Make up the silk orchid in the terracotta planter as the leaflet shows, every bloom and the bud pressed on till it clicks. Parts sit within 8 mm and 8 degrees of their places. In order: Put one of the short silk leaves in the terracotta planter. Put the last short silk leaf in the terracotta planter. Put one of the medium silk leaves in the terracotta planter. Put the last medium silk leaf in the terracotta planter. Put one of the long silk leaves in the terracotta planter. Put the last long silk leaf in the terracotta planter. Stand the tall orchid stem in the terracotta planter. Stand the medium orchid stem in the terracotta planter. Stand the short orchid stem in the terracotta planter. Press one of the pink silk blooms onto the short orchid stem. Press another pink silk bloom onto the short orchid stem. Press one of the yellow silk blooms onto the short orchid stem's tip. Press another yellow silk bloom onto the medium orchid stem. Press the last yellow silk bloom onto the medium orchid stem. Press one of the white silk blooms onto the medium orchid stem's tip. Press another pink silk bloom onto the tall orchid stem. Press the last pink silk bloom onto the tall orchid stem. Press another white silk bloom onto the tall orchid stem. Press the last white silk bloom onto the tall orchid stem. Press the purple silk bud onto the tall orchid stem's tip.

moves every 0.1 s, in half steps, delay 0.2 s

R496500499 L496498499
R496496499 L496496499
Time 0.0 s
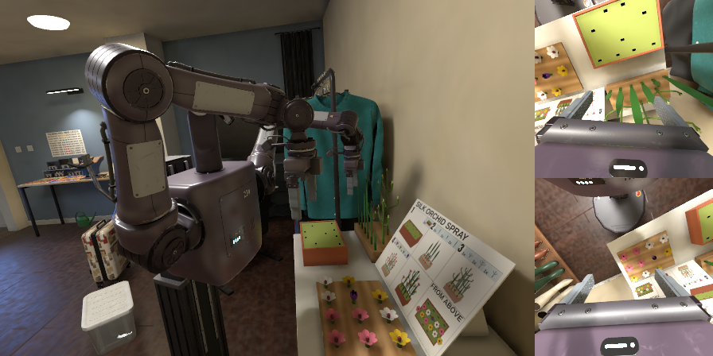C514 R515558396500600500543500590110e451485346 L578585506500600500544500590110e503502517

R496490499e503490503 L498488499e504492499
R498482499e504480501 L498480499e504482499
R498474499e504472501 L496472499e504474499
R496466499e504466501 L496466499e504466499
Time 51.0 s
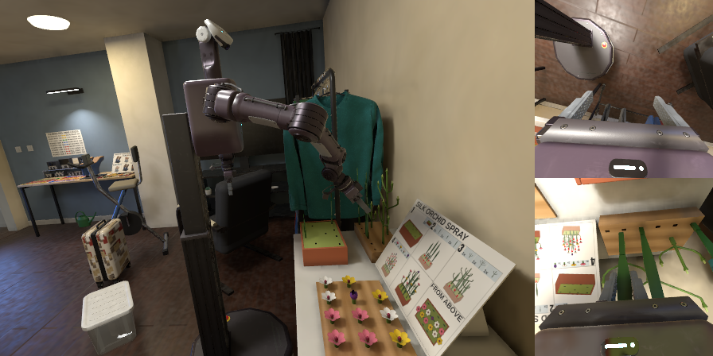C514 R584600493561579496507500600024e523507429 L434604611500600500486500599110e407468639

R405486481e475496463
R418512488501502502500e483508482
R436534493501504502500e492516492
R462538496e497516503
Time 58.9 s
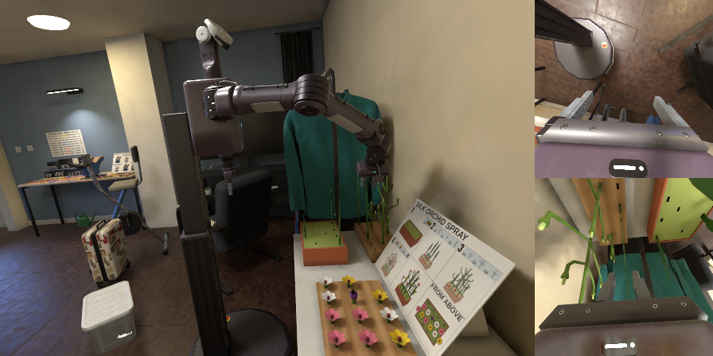C514 R594582509505579561400500508030e529491434 L434604611500600500486500599110e407468639

hold
R497500497500500500470
hold
hold
hold
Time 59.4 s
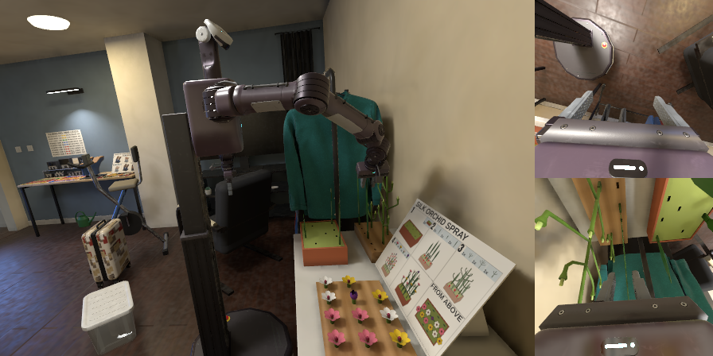C514 R594583509505579561400500508030e529490435 L434604611500600500486500599110e407468639

hold
hold
hold
hold
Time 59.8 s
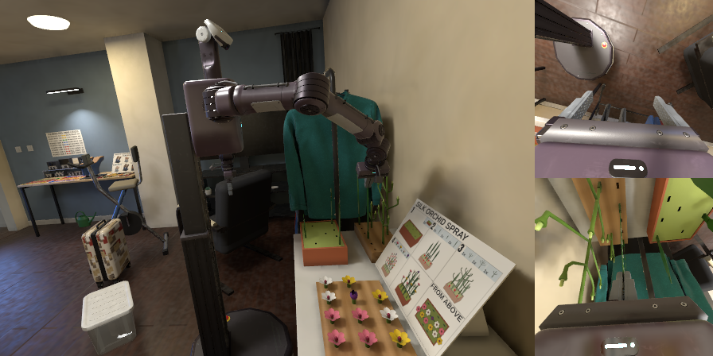C514 R594583509505579561400500508001e529490435 L434604611500600500486500599110e407468639

R499480498
R499460498
R498446499
R496438499
R487430504
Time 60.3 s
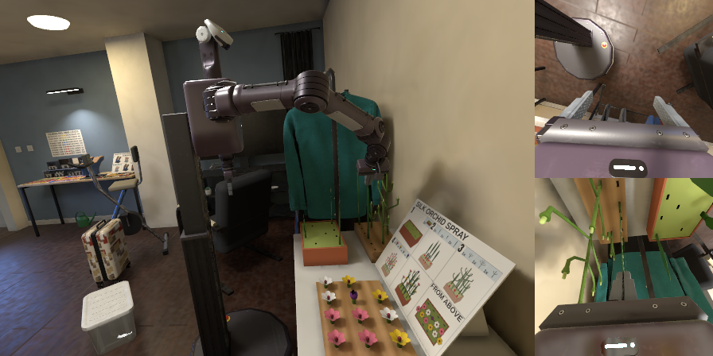C514 R594577509505579561400500508001e528487433 L434604611500600500486500599110e407468639

R472428510
R450432516
R434436525
R423448530
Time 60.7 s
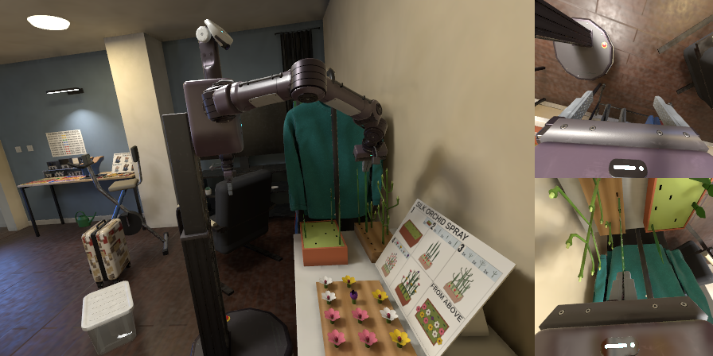C514 R590562511505579561400500508001e524479427 L434604611500600500486500599110e407468639

R419460531e478478473
R421478530
R427496529
R440520523
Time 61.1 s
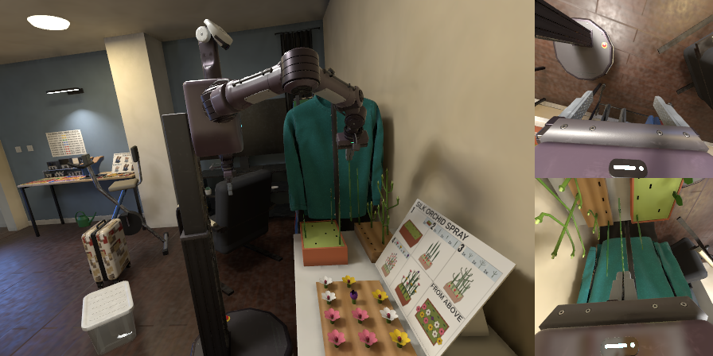C514 R573552518505579561400500508001e519475421 L434604611500600500486500599110e407468639

R455532517
R473530508
R488524501
R496514499
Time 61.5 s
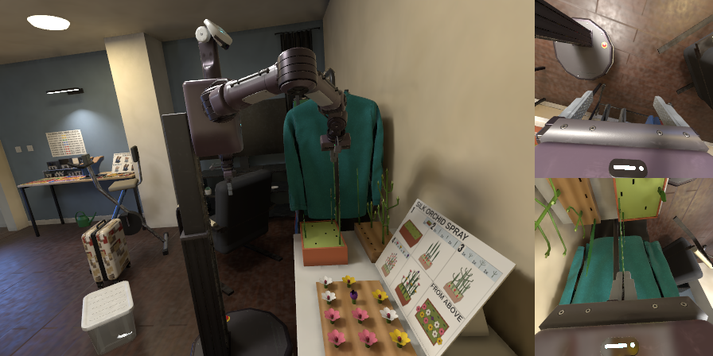C514 R562556523505579561400500508001e519478420 L434604611500600500486500599110e407468639

hold
hold
hold
hold
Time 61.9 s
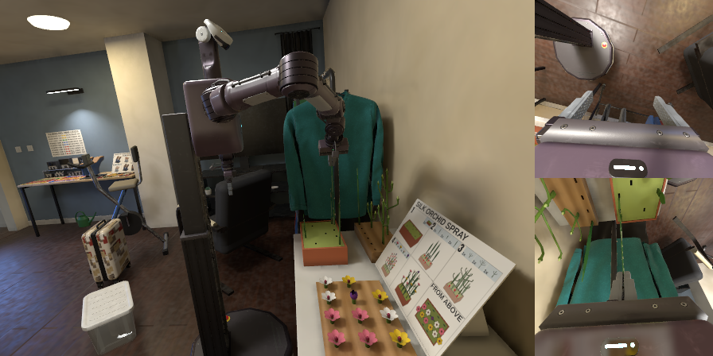C514 R561559523505579561400500508001e519479420 L434604611500600500486500599110e407468639

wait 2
R497512497
R495524497
R496528499
R498524499
R499520498
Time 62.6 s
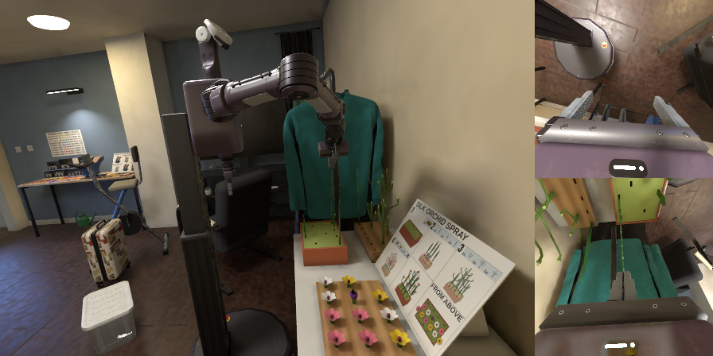C514 R561563523505579561400500508001e520481420 L434604611500600500486500599110e407468639

R497518497
R497510497
hold
hold
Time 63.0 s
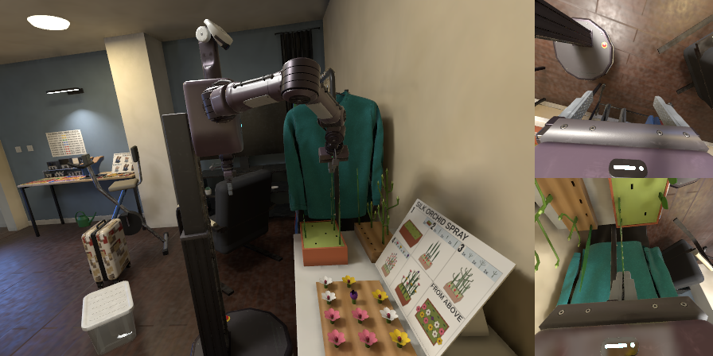C514 R561567523505579561400500508001e520483421 L434604611500600500486500599110e407468639

R498510499e504500507
R499524498e507504510 Le501500502
R499530498
R499530498
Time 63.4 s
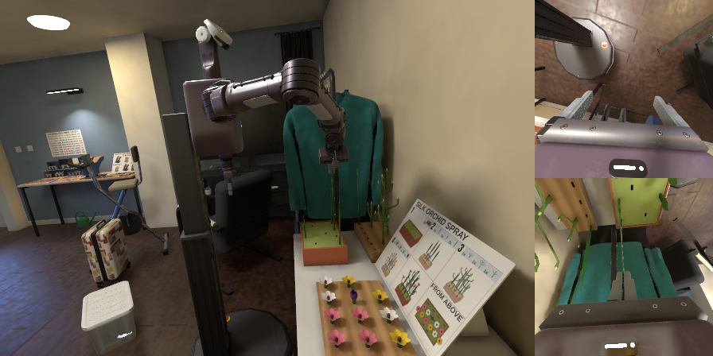C514 R561569523505579561400500508001e521483422 L434604611500600500486500599110e407468639

R499524498
R498514499
R498506499
hold
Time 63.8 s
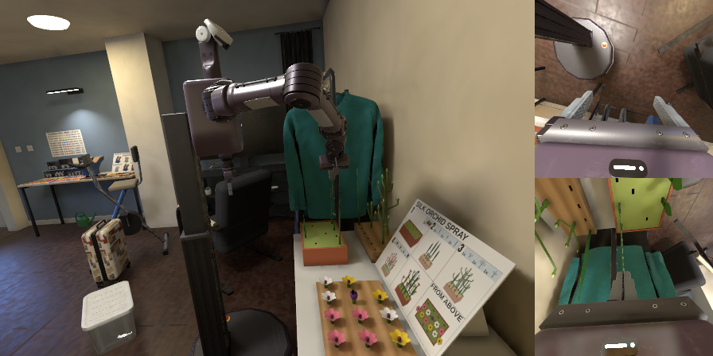C514 R561576523505579561400500508001e522486423 L434604611500600500486500599110e407468639

hold
R499498498500500500529
hold
hold
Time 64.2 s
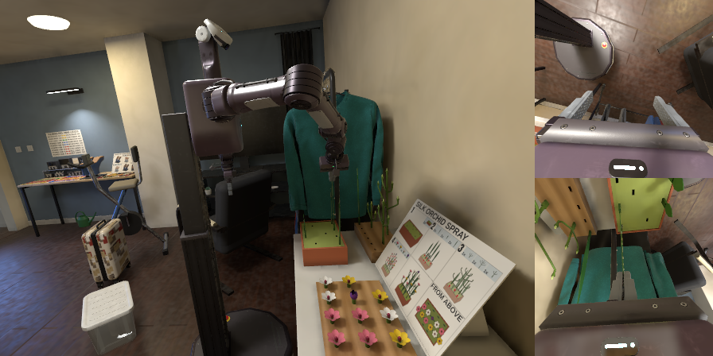C514 R561576523505579561400500508001e522486423 L434604611500600500486500599110e407468639

hold
hold
hold
hold
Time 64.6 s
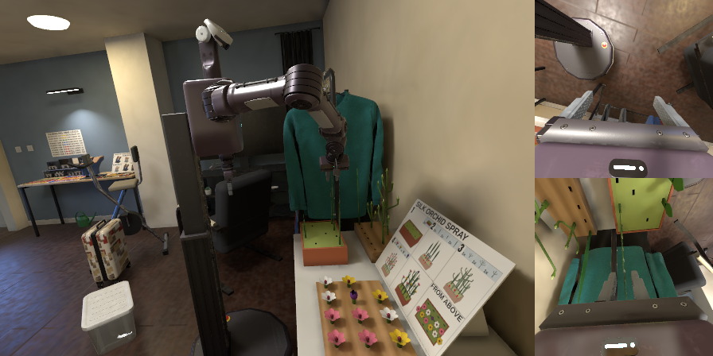C514 R561576523505579561400500508030e522486423 L434604611500600500486500599110e407468639

R497500497
hold
hold
hold
R496482487
